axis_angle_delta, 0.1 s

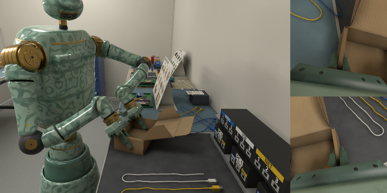R 440 -109 844, 62 1 -79, 1 -100 0, 9. L 435 101 827, 60 0 -80, 1 -100 1, 9. Base. Camera 748 -819 1340, -30 89 -34, 94 33 2

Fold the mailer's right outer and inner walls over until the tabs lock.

right position: 0.2 -0.2 0.0; rotation: 0.66 0.27 -0.70 0.3; gripper: 0.0
left position: 0.1 0.2 -1.2; rotation: -0.04 -1.00 0.08 1.0; gripper: 0.0
base: 0.0 0.0 0.0
